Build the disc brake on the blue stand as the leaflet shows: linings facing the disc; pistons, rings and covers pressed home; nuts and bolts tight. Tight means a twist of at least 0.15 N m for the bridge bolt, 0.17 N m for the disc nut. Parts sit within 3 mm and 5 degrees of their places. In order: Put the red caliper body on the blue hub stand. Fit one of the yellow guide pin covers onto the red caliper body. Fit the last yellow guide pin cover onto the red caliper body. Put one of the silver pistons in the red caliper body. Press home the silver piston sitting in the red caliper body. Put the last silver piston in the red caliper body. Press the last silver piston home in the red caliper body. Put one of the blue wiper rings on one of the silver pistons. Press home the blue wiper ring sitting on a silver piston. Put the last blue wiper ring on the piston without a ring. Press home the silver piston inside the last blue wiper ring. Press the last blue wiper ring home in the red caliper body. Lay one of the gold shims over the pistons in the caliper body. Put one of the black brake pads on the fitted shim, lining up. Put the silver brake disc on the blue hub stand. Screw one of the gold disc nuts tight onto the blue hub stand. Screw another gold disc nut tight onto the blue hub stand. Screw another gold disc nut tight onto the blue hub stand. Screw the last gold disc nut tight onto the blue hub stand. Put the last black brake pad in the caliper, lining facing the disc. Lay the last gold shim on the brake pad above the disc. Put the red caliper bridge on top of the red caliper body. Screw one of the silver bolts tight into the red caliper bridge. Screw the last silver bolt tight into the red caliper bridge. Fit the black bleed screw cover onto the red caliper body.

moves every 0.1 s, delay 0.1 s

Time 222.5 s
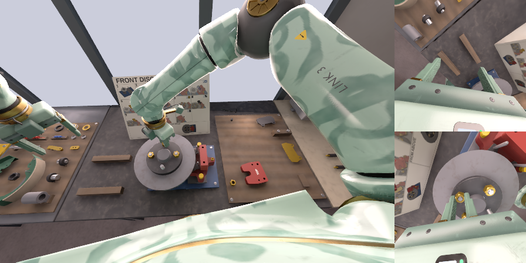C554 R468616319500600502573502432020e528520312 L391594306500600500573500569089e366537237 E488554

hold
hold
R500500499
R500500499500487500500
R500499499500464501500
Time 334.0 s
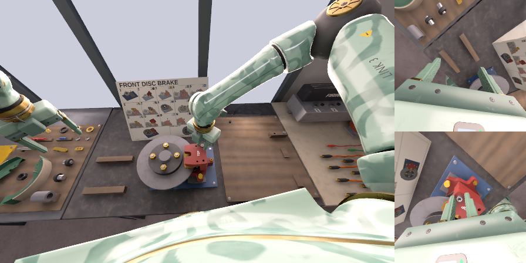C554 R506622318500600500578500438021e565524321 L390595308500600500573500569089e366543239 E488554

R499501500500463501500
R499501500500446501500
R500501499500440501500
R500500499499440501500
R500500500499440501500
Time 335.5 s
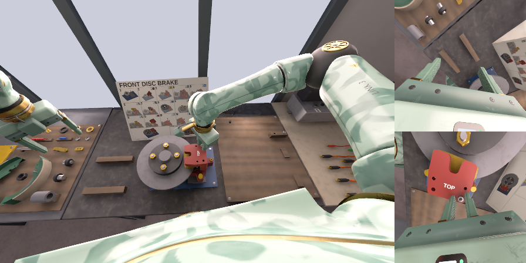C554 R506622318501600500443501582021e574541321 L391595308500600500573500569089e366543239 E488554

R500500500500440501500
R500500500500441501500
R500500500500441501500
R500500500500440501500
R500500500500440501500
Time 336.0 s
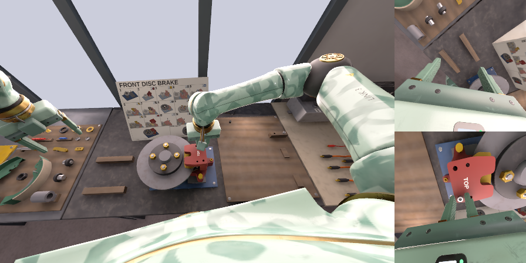C554 R506622318500600500401500487021e576547320 L391595308500600500573500569089e366543239 E488554

R500500500500441501500
R500500500500442501500
R500500500500444501500
R500500500500457501500
R500500499500475500500
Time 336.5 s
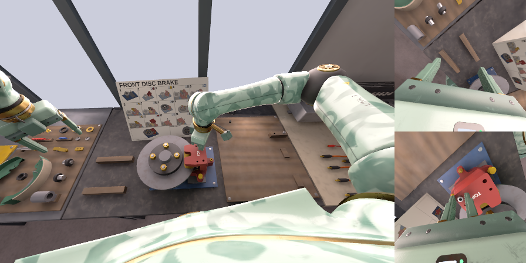C554 R506622318500600500471500404021e577552319 L391595308500600500573500569089e366543239 E488554

R500500499500490500478
R500500500500497500500
R500500500
hold
R500500500500514500500
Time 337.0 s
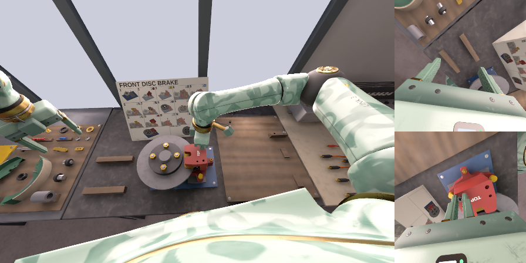C554 R506622318501600500486500401011e577553319 L391595308500600500573500569089e366543239 E488554

R500500500500537500500
R500500500500554500500e498488503
R500500500500560499500
R500500500500560499500
R500500500500560499500
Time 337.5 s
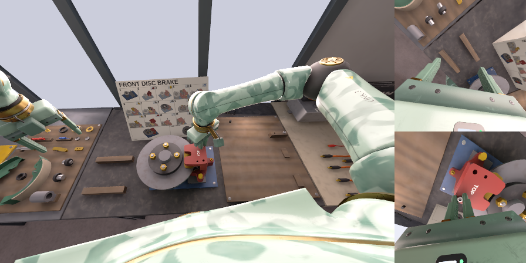C554 R506621318500600500420500440012e577549320 L391594307500600500573500569089e366542239 E488554

R500500499500561499500
R500500499500562499500
R500500499500562499500
R500500499500561499500
R500500500500561499500
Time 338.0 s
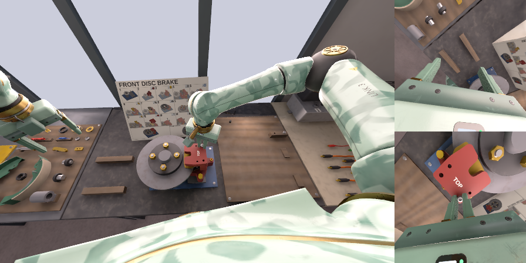C554 R506621318500600500411500545012e575543321 L391594307500600500573500569089e366542239 E488554

R501500500500561499500
R501500499500561499500
R501500499500561499500
R501500499499561499500
R501500499499561499500
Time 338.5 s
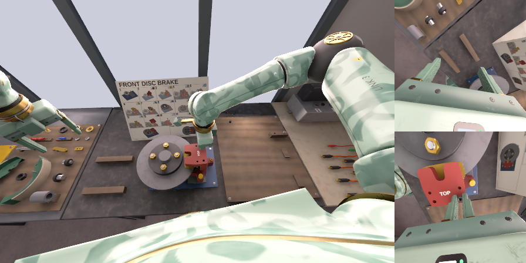C554 R506621318500600501500499600012e573537321 L391594307500600500573500569089e366542239 E488554

R500500499500562499500
R500500499500562499500
R500501499500561500500
R500501498500561500500
R501501498500548499500
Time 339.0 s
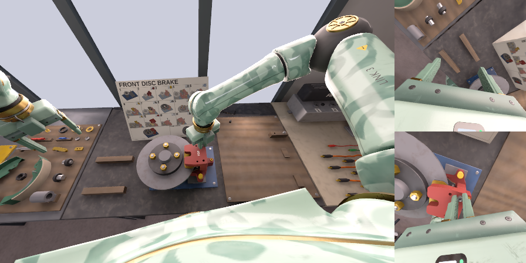C554 R506621318500600500589500545012e569531321 L391594307500600500573500569089e366542239 E488554

R500501498499525500500
hold
hold
R500501499500521500500
R500501499500539499500
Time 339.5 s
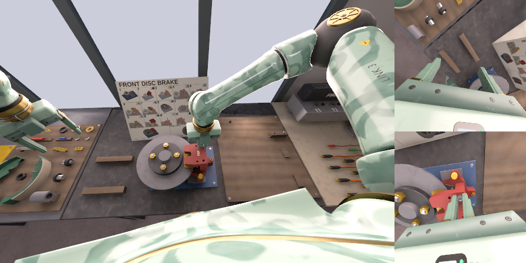C554 R506621318500600500599500510012e568529321 L391594307500600500573500569089e366542239 E488554

R500501499500531499500
hold
hold
hold
R501501500500519500500
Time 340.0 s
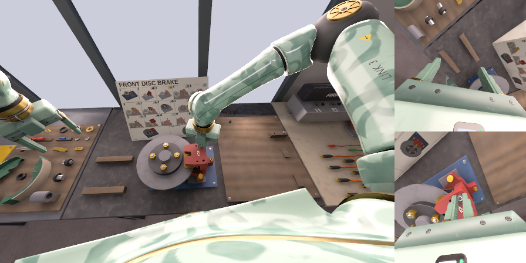C554 R506621318500600500597500475012e566526321 L391594307500600500573500569089e366542239 E488554

R501501500500535500500
R501501500500528499500
hold
hold
hold
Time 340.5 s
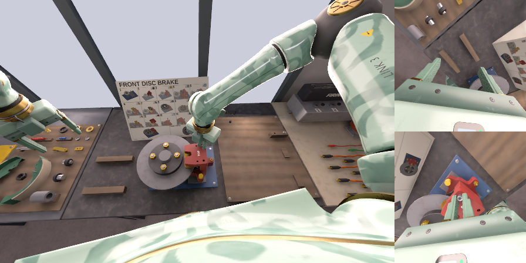C554 R506621318500600500583500444011e565524321 L391594307500600500573500569089e366542239 E488554

R501501500500500500510
hold
hold
hold
R502492501500498500506
R505477502500497500500
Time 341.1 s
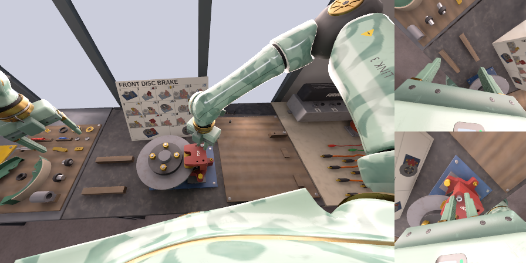C554 R506621318500600500582500443021e565524321 L391594307500600500573500569089e366542239 E488554

R518475506499490500500
R538487512500479500500
R553502516500471501500
R559510518500468501500e565527485
R561513519500468500500e563530479 Le500498500
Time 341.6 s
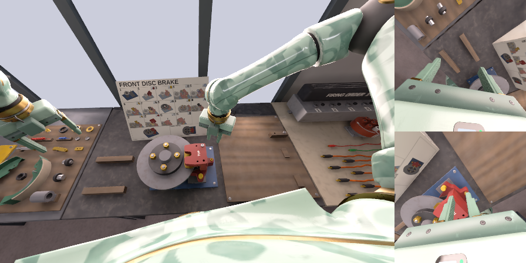C554 R520614323500600500595500468027e583522317 L391594307500600500573500569089e366543239 E488554

R561514519500468500500e557525474
R560513519501468500500e550526470
R561514518501467500500
R561513520501467500500
R561515519501468500500
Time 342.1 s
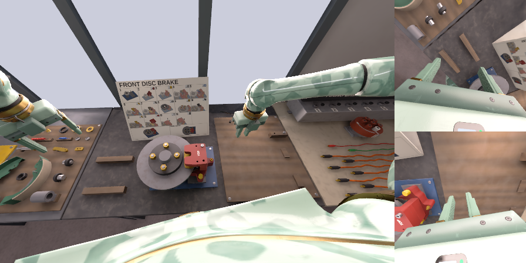C554 R553622332499600500597501526027e612537302 L390594308500600500573500569089e366542239 E488554

R560514520501468500500
R560514519501467499500
R560513520501467500500
R560513520501467500500
R560513520501468500500
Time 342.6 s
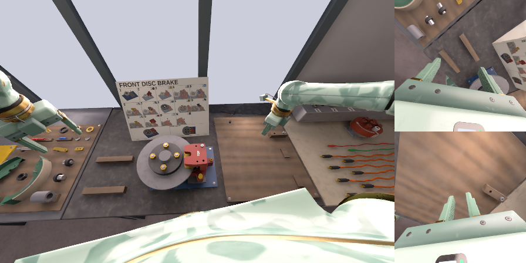C554 R585630342500600499566501575027e624542290 L390595308500600500573500569089e366542239 E488554

R560514520501468500500
R553515518501471500500
R541518514501477500500e494507508
R525515509501486499500
R510507505501494499500
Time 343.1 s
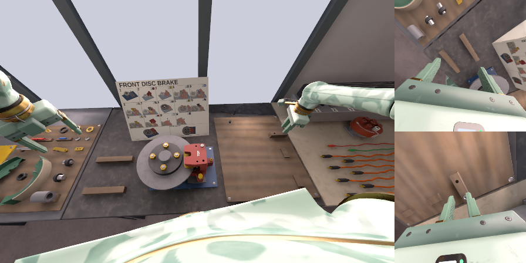C554 R614638351499600499519501598027e624546289 L390594307500600500573500569089e366542239 E488554

hold
hold
hold
hold
hold
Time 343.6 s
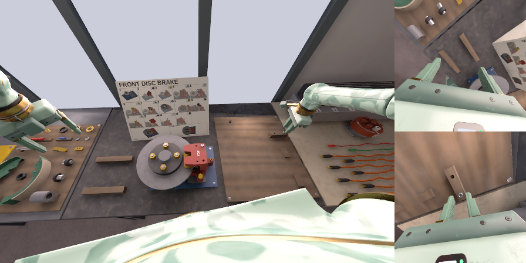C554 R617639352500600500514500599027e623547290 L391594307500600500573500569089e366542239 E488554

R499500501
hold
hold
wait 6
R501500499
hold
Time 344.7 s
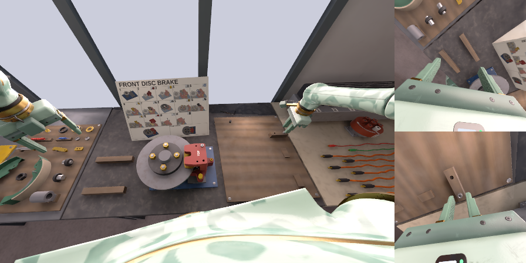C554 R617639352500600500514500599027e623547290 L391594307500600500573500569089e366542239 E488554

hold
hold
R501504498500499500500
R503510498
R503514498
R502514499
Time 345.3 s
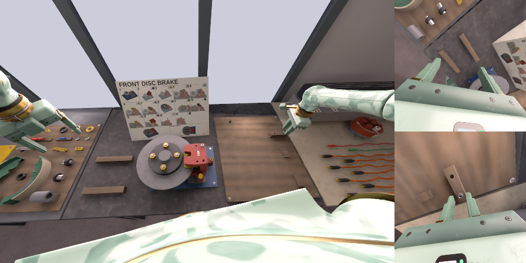C554 R617642352500600500513500599027e623548290 L391594307500600500573500569089e366542239 E488554

R501510499
R500505500
hold
hold
R500500499500500500473
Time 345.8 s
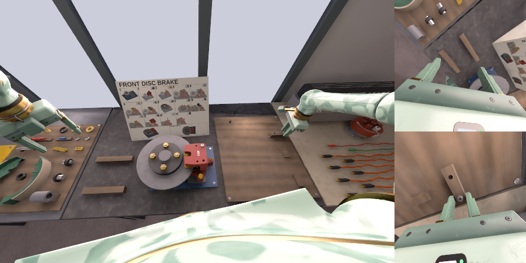C554 R618646352500600500513500599027e621550292 L391594307500600500573500569089e366542239 E488554

hold
hold
hold
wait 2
R500485500
R499469500500499500500
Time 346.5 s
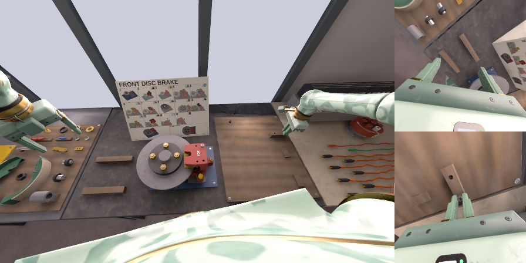C554 R618646351500600500513500599012e622550291 L391594307500600500573500569089e366542239 E488554

R495461497501495500500
R488462494500489500500
R474468488500476501500
R460475482499463501500
R451483477500454500500
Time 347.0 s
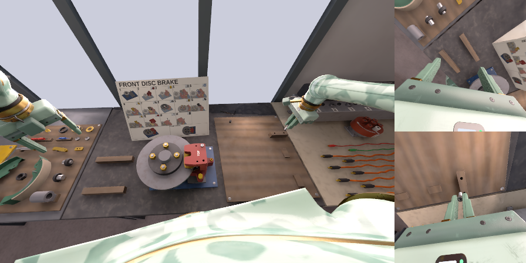C554 R610627348500600501488499599012e627544284 L391594307500600500573500569089e366542239 E488554

R447488475500450500500e502495497
R445491474500448501500e498495504
R445491474499448501500
R446492474499449501500
R446492474500449501500
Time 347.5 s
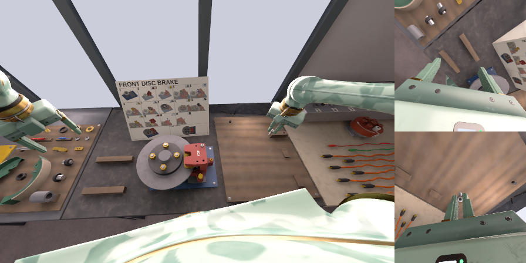C554 R582621335500600501414500551012e628541283 L391594307500600500573500569089e366542239 E488554

R446492474500448501500
R445491475500449501500
R446491475499449500500
R446491475499449500500e473498532
R447492475500449501500e467496533
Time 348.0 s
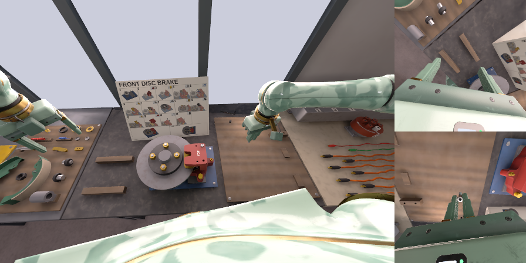C554 R553617322501600500408501460012e620542295 L391594307500600500573500569089e366542239 E488554

R447491475500449501500
R447491474500450501500
R447491475499450501500
R447492475499450501500
R448492476500451501500
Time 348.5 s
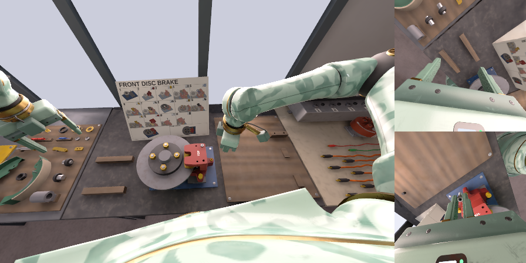C554 R525612309500600500478500403012e598541312 L391594307500600500573500569089e366542239 E488554

R455496479500457501500
R465501484500467501500
R481502491500482501500
R494501497500494501500
hold
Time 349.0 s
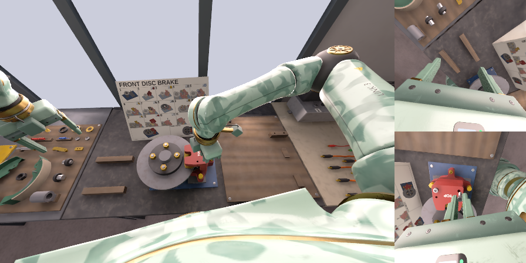C554 R507612301500600501536501407012e576543321 L391594307500600500573500569089e366542239 E488554

hold
hold
hold
hold
hold
R500504501
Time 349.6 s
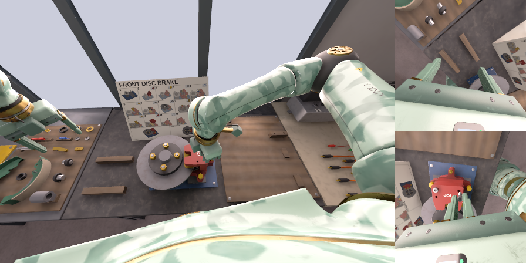C554 R507612301499600500535501406012e576543320 L391594307500600500573500569089e366542239 E488554

R499508503501500501500
R499509502
R500508501
R500508500500500501500
R500510499
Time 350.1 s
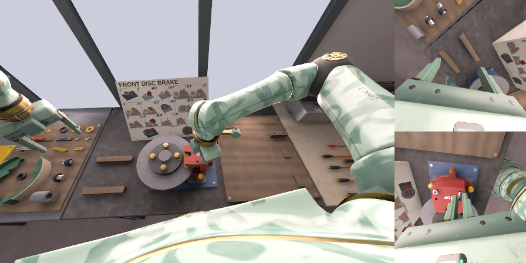C554 R506616302499600501535502407012e576546320 L391594307500600500573500569089e366542239 E488554

R500511500
R500510500500504500500
R500506500500524500500
R500502501501545499500
R500500501500557499500
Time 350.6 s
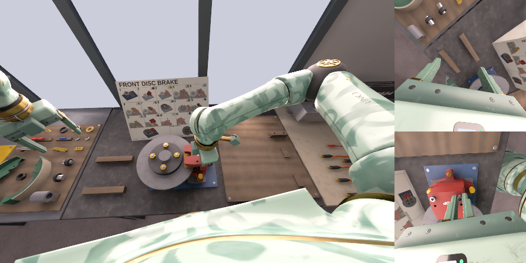C554 R506620302498600501522501402012e576550320 L391594307500600500573500569089e366542239 E488554

R500500501500559500500
R500500501500559500500
R500500501500559499500
R501500501500560499500
R501500501500560499500
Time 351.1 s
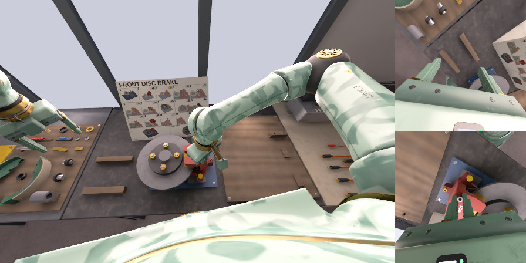C554 R506620302500600502419501441012e573545321 L391594307500600500573500569089e366542239 E488554

R501500501500560499500
R501500501500560499500
R501500501500559499500
R501500500500559499500
R501500500500560499500
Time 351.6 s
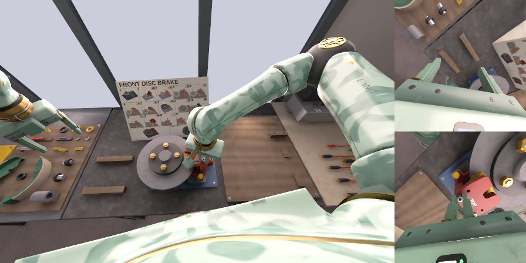C554 R507620302501600501406501533012e571540322 L391594307500600500573500569089e366542239 E488554

R501500500499560499500
R501500500499559499500
R501500500499559499500
R501500499499559499500
R501500499499559498500
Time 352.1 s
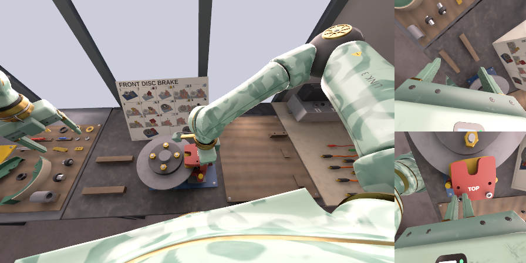C554 R507620302500600499497501600012e570535322 L391594307500600500573500569089e366542239 E488554

R501500499499559498500
R501500499499559499500
R501499499499559499500e498495499
R500499499499559499500
R500499499500559499500
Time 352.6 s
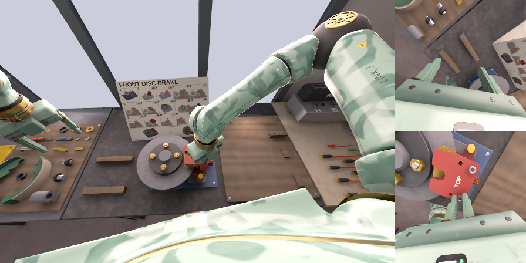C554 R507621302499600499587501550012e568530321 L391594307500600500573500569089e366542239 E488554

R500499499500559500500
R500499499500559500500
R500499499499555499500
R500499499499535499500
R500499499500513500500
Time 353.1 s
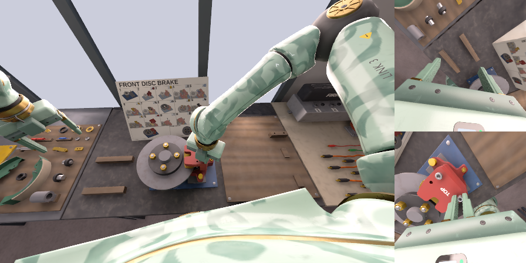C554 R506621302498600500588502453012e565525321 L391594307500600500573500569089e366542239 E488554

hold
R500499499500500500500
R500499499500500500510
hold
hold
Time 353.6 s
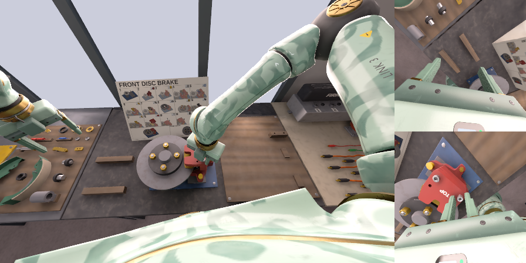C554 R506621302498600500585502448022e565525321 L391594307500600500573500569089e366542239 E488554

hold
R501500500500496500500
R501500500500476500500
R500500499500454501500
R500500499500443501500
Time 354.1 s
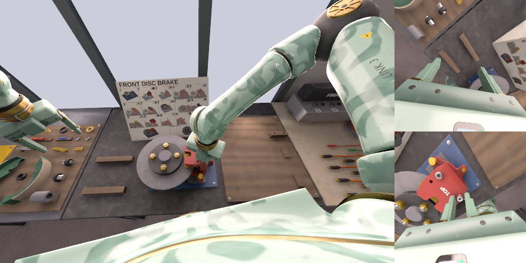C554 R507620302498600500595502469022e565525321 L391594307500600500573500569089e366542239 E488554

R501500500500440501500
R501499500500440501500
R501500500500440501500
R500500500500440501500e504512501
R500500500500441501500
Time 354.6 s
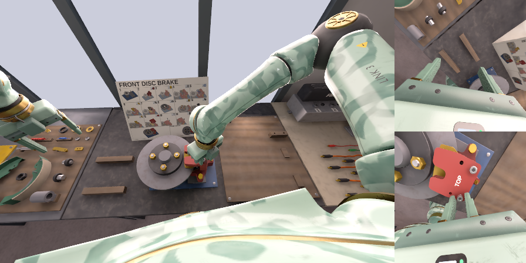C554 R507621302499600498571502570022e568530321 L391594307500600500573500569089e366542239 E488554

R501499500500441501500
R501499500500440501500
R501500500501440501500
R500500500501440501500
R500500500500441501500
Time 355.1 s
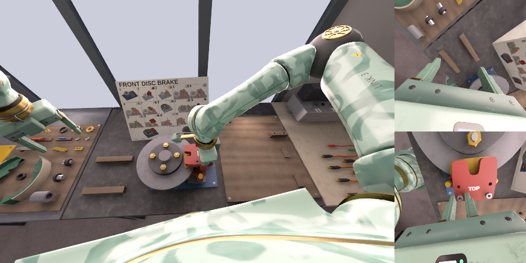C554 R507620302501600498471502596022e570535321 L391594307500600500573500569089e366542239 E488554

R500500500500441501500
R500500500500440501500
R500499500500440501500
R500499500500441501500
R500500500500441501500
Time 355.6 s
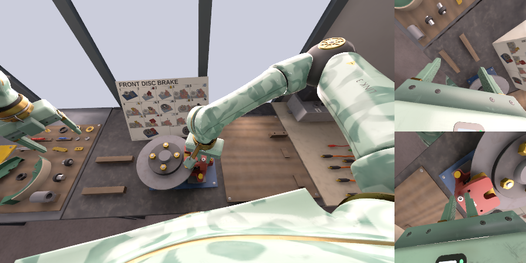C554 R507620302502600500404502529022e571540321 L391594307500600500573500569089e366542239 E488554

R500500500500440501500
R500500500500440501500
R500500500500441502500
R500500500499441502500
R500499499499443501500
